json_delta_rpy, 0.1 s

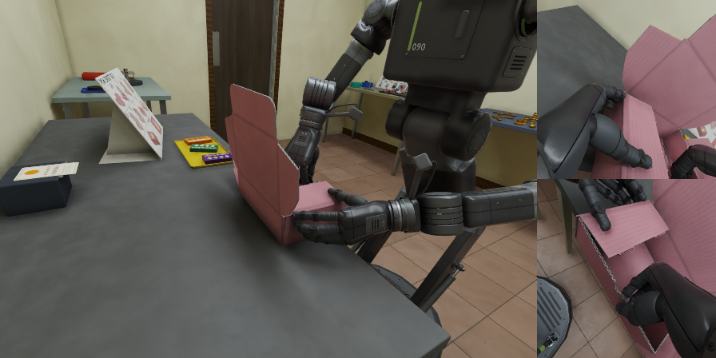R 355 -64 837, -28 -14 -95, 86 41 -31, 0, tips 18 39 124, 20 53 125, 3 45 123, -12 44 120, -28 50 109. L 435 78 858, 25 -95 -20, -96 -27 11, 96, tips 21 11 123, 22 -109 123, 4 -110 124, -13 -104 122, -28 -102 103. Base. Camera 767 445 1143, -45 -78 -43, -88 48 5

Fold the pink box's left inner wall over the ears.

{"left": {"position": {"x": 1.1, "y": -0.2, "z": 0.0}, "rotation": {"roll": 0.4, "pitch": 0.5, "yaw": 2.2}, "grip": 0.93}}
